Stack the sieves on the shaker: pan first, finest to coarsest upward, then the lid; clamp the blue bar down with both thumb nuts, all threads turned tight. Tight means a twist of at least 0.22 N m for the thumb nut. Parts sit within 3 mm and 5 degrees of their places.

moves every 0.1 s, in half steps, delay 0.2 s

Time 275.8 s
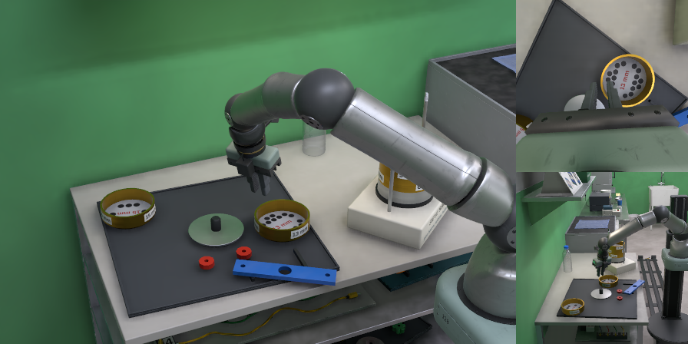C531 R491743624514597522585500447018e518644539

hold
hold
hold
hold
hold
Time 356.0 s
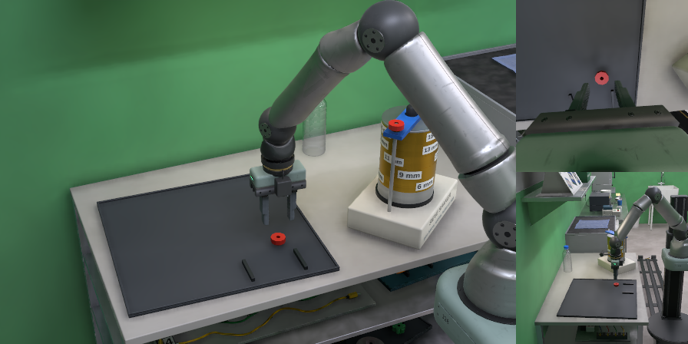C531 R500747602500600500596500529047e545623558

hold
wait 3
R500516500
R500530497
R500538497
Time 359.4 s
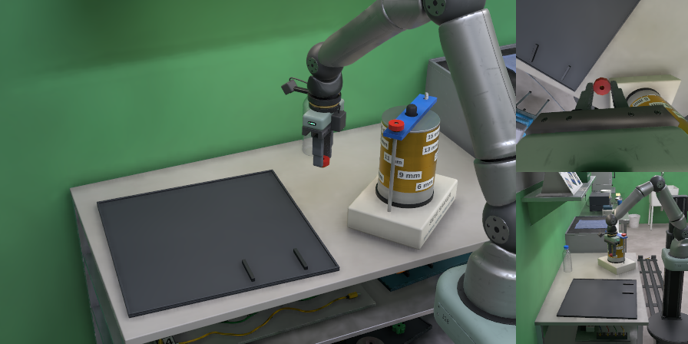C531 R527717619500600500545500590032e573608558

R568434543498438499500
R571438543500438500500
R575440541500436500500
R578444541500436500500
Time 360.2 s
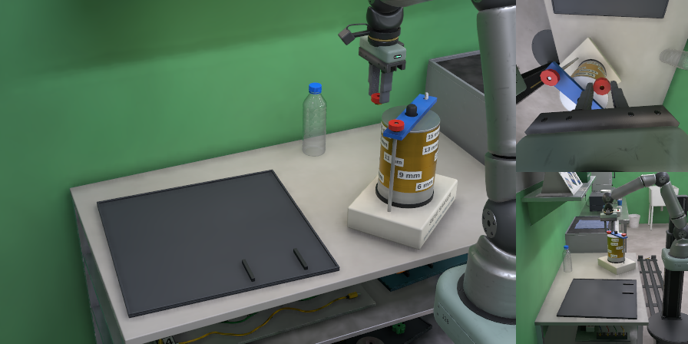C531 R559689637500600500452500588032e590604556

R581476535501456498500e532506515
R570486532501472498500
R551494523500486500500
R531500513500494500500
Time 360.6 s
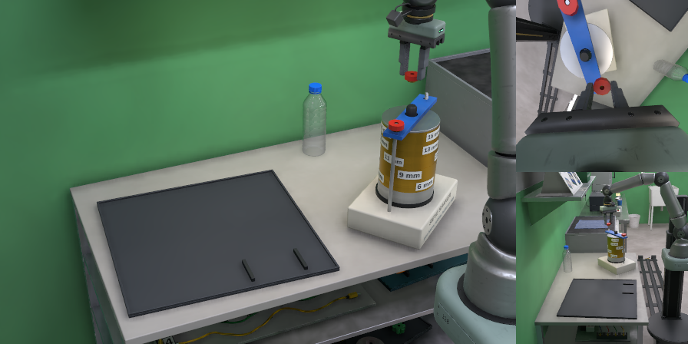C531 R577681645500600500421500561032e597605559

R513500506
hold
hold
hold
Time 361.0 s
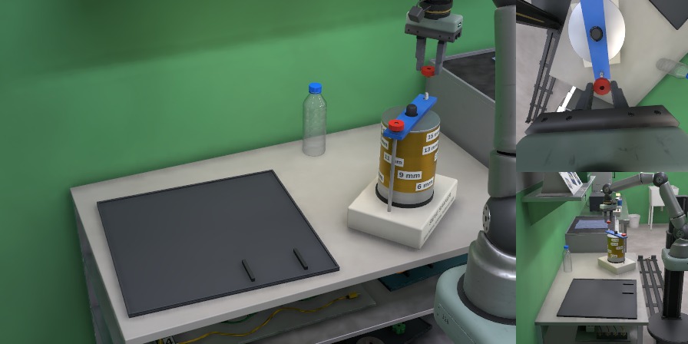C531 R585681649500600500417500555032e599606561

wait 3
R501514498
R501528498
R500534500
R498534499
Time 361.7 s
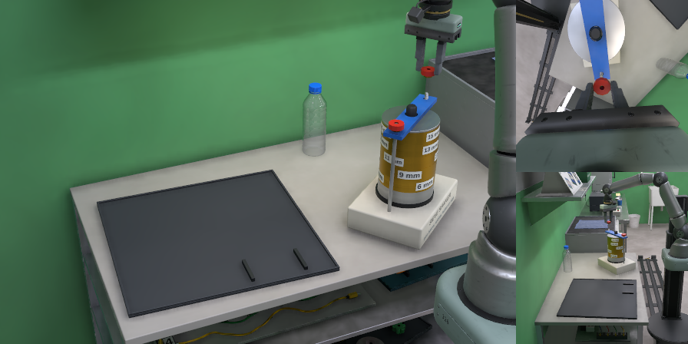C531 R585682649500600500417500555032e599606561

R501530498
R501526498
R500518500
R499510502
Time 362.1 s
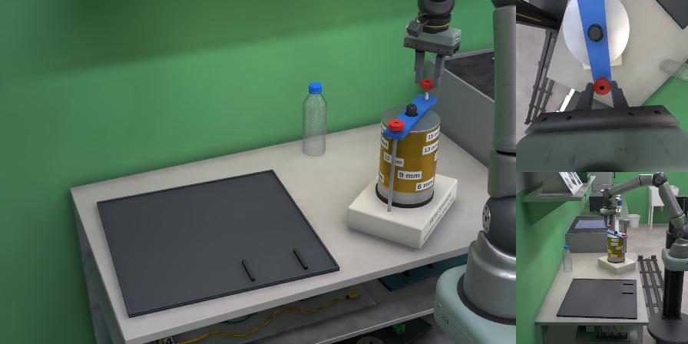C531 R585689648500600500417500555032e599606562

R500506500
R500502500
hold
hold
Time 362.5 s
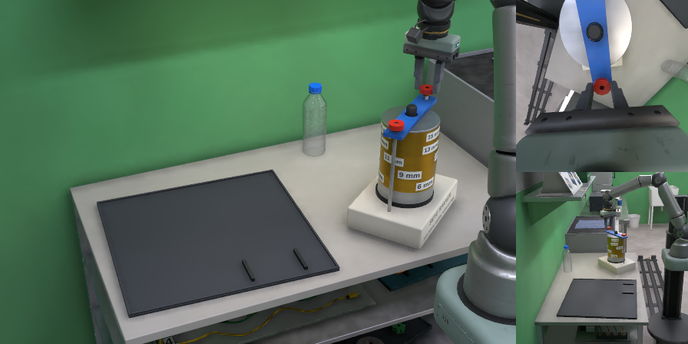C531 R585692648500600500417500555032e599607563

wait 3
R500504500
R500508500
R500510500
R500506500500506500500
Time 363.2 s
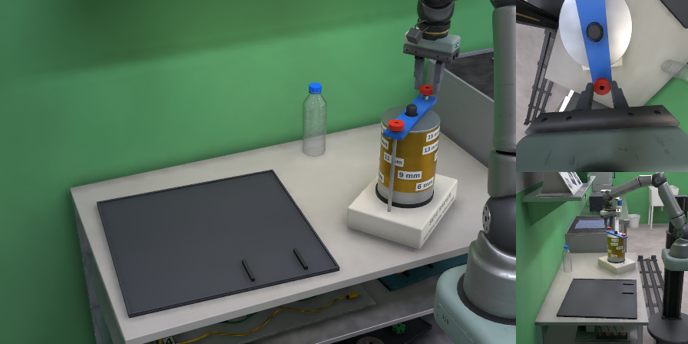C531 R585692649500600500417500555032e599607563

R500504500500534500500
R500504500500566500500
R500504500500590500500
R500504500500604500500
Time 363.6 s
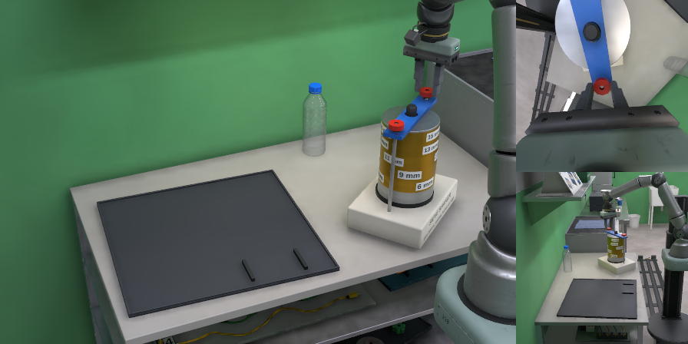C531 R585694648500600500423500564032e599607563

R500504500500608500500
R500504500500610500500
R500504500500610500500
R500504500500610500500e490500499
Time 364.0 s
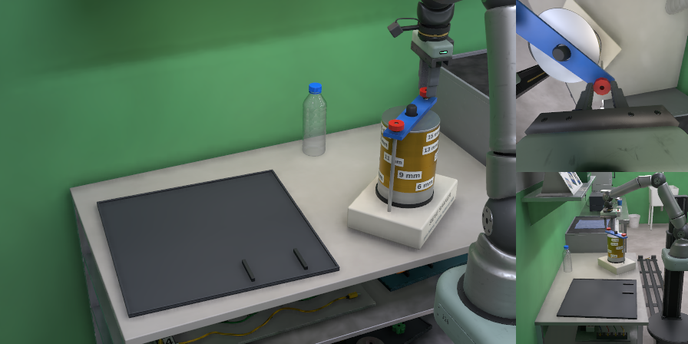C531 R585694648500600500486500599032e595607563

R500504500500610500500
R500504500500610500500
R500504500500610500500
R500504500500608500500
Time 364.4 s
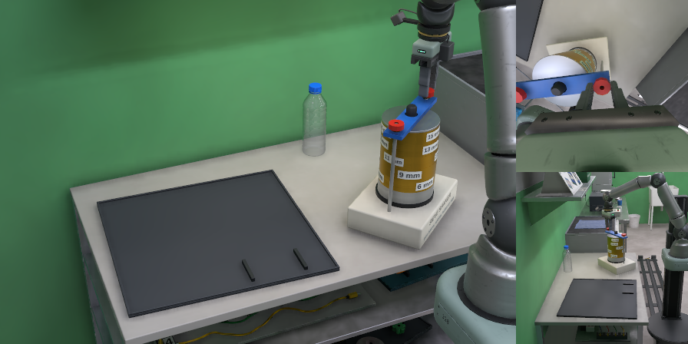C531 R585694648500600500563500577032e592607563

R500504500500608500500
R500504500500610500500
R500504500498610499500
R500504500500610500500
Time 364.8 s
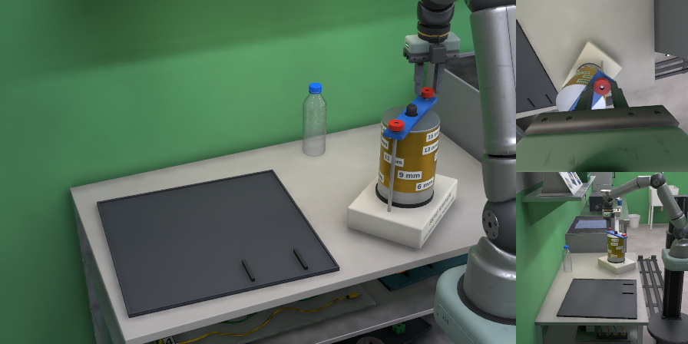C531 R585694648500600500600500507032e588607562

R500504500500610500500e486502501
R500504500498608499500
R500504500500610500500
R500504500500610500500
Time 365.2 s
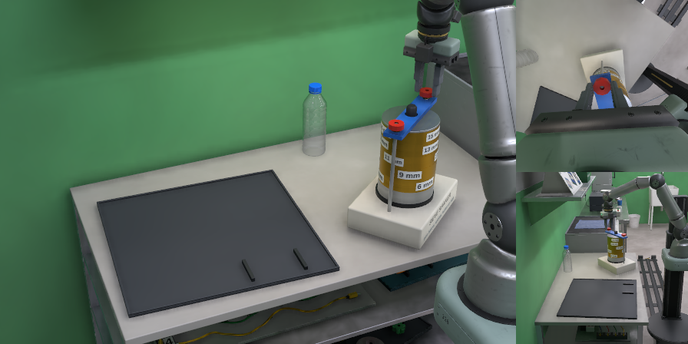C531 R585694648500600500573500431032e584607562

R500504500498610499500
R500504500500610500500
R500504500500608500500
R500504500500608500500e482506503
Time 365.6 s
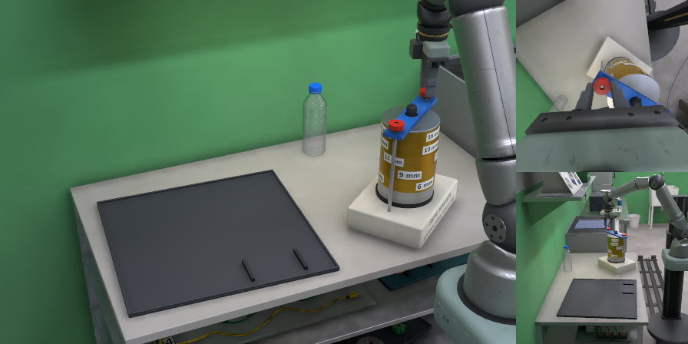C531 R585694648500600500499500400032e580608562

R500504500500610500500
R500504500500610500500
R500504500500610500500
R500504500499606502500
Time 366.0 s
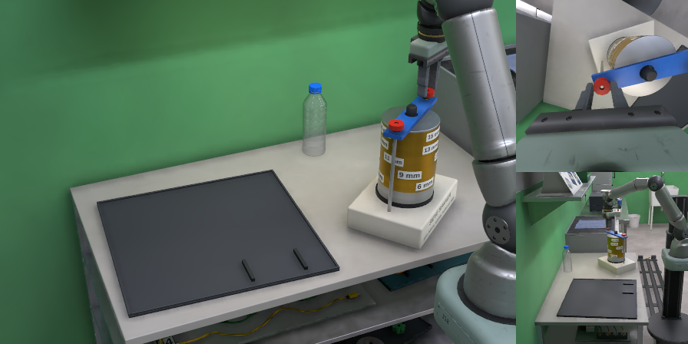C531 R585694648500600500426500432032e575610562

R500504500500586500500
R500506500500566500500e455522506
R501506498499554502500e417546513
R500504500500534500500e427542511
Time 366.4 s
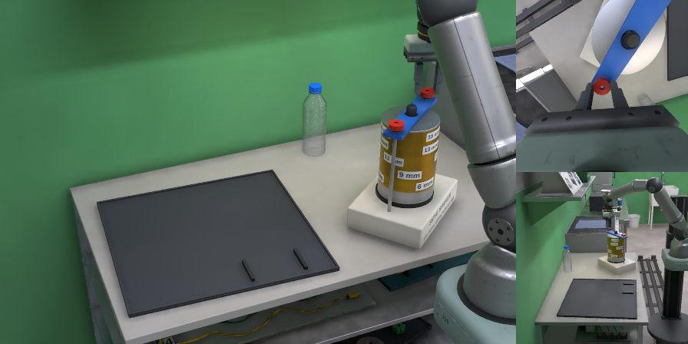C531 R585694648500600500400500500032e569612563

hold
hold
hold
R500504500500500500510
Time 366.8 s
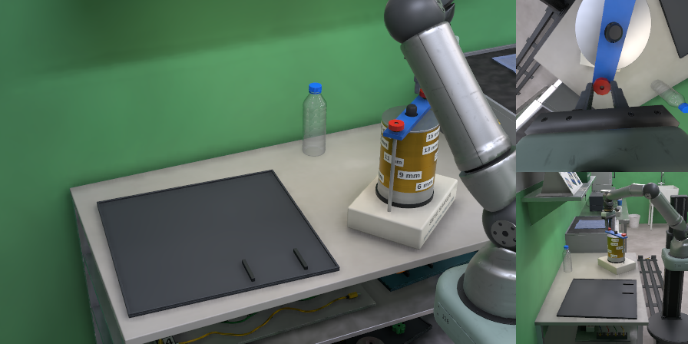C531 R585694648500600500403500526032e557618564

R500504500500500500509
hold
hold
R500500500500484500500
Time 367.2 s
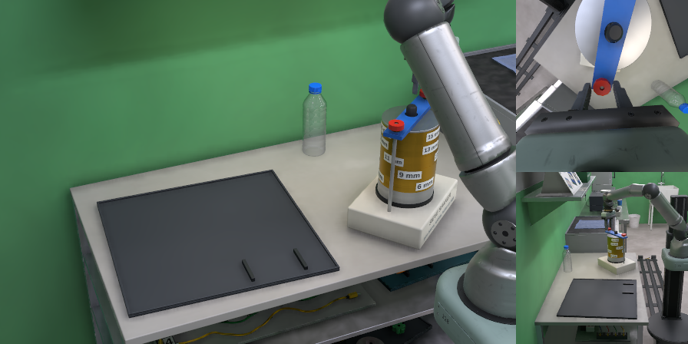C531 R585694648500600500403500526041e557618564

R500500500500450500500
R500500500500422500500
R500500500500402500500
R500500500500394500500
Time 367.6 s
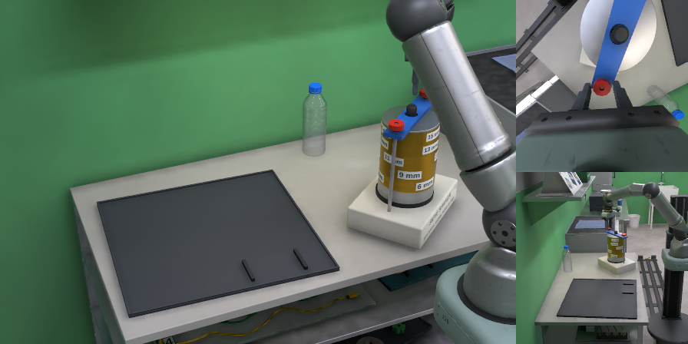C531 R585694648500600500400500509041e559617564

R500500500500390500500
R500500500500390500500
R500500500500390500500
R500500500500390500500
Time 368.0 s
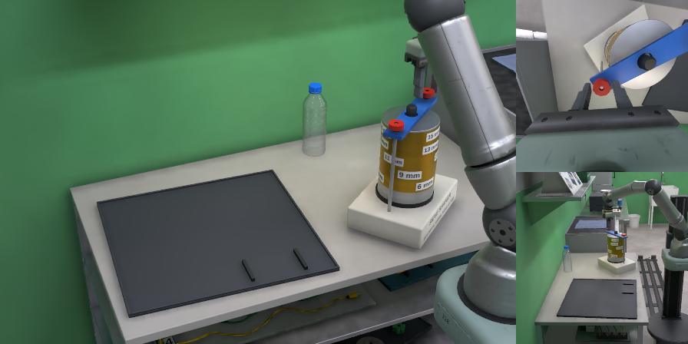C531 R585695648500600500423500436041e566613563

R500500500500390500500
R501500498499390502500
R501500498499390502500
R502500501500392500500
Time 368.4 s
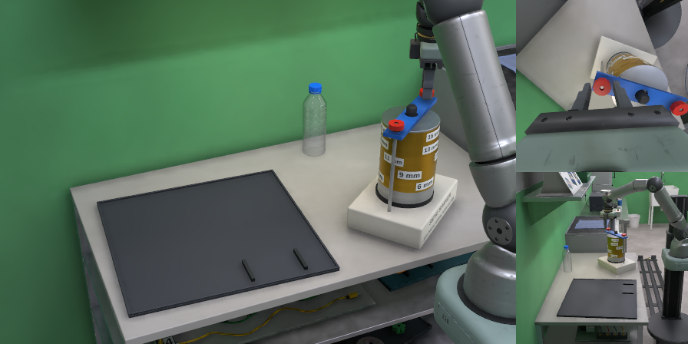C531 R585694649500600500496500400041e572610562

R500500500500390500500
R500502500500390500500
R500502500500390500500
R499500502500390500500
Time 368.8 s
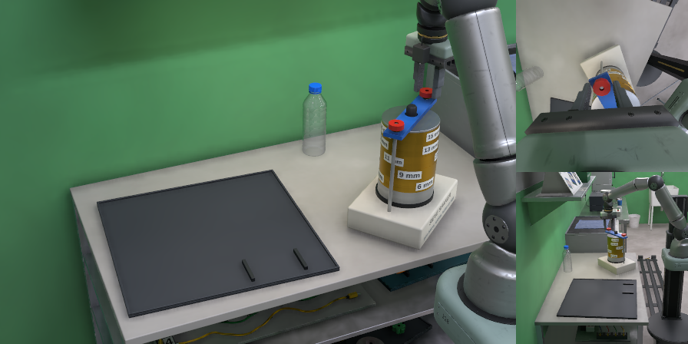C531 R585695648500600500571500430041e578609562

R500500500500390500500
R500500500500390500500
R500500500500390500500
R500500500500390500500
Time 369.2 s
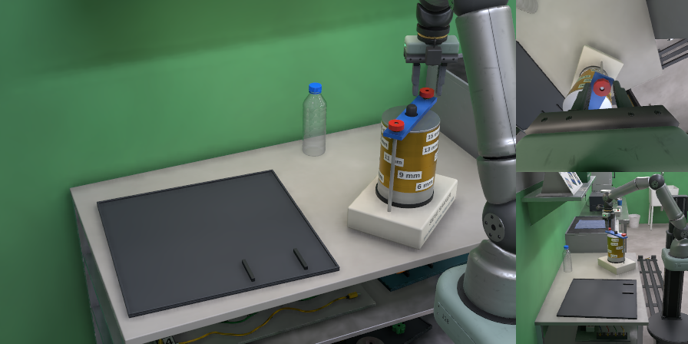C531 R585695648500600500600500506041e583608562

R500500500500392500500
R500502500500390500500
R500502500500390500500
R500500500500390500500
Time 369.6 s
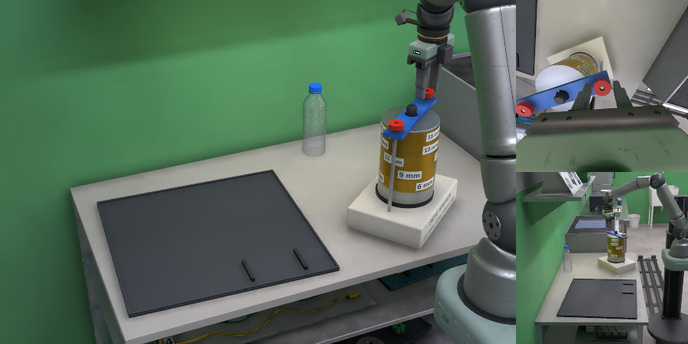C531 R585695648500600501563499578041e587607562

R500500500500390500500
R500500500500396500500
R500500500500406500500
R500500500500428500500
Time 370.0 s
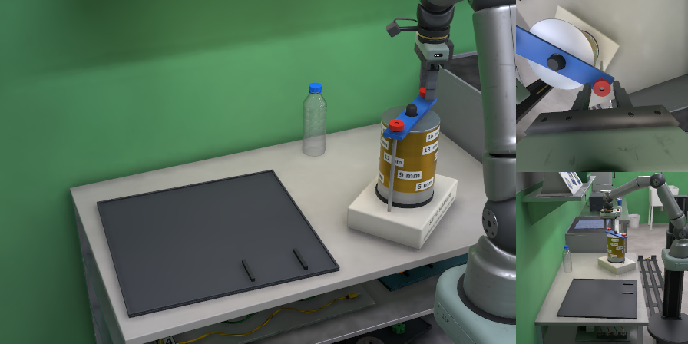C531 R585695649500600500484500599041e590607563

R500500500500464500500
hold
hold
R500500500500502500487
